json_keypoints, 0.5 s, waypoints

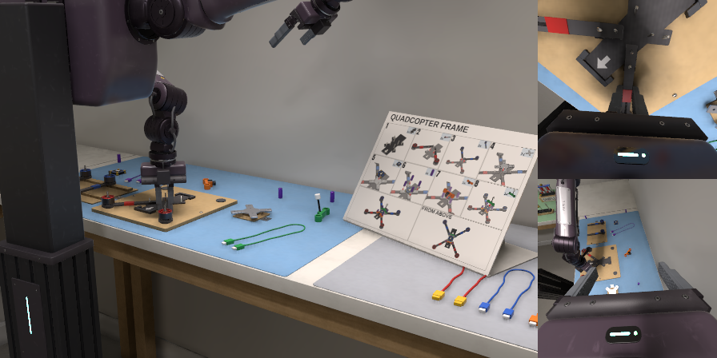R 463 -284 442, 21 75 -63, 97 -25 2, 110. L 253 -31 24, 0 1 -100, 60 -80 0, 15. Base. Camera -895 -925 494, 86 44 -26, 46 -89 -1
{"right": {"points": [437.9, -374.3, 517.1, 399.6, -268.0, 440.5, 525.5, -300.2, 443.4]}, "left": {"points": [252.7, -31.6, 144.0, 263.2, -45.0, 23.9, 242.0, -16.8, 24.1]}, "base": [0.0, 0.0, 0.000]}

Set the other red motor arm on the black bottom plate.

{"right": {"points": [438.0, -374.5, 516.9, 399.7, -268.2, 440.2, 525.7, -300.4, 443.2]}, "left": {"points": [252.4, -32.2, 142.5, 266.5, -50.8, 22.3, 237.9, -12.0, 22.6]}, "base": [0.1, 0.0, 0.000]}
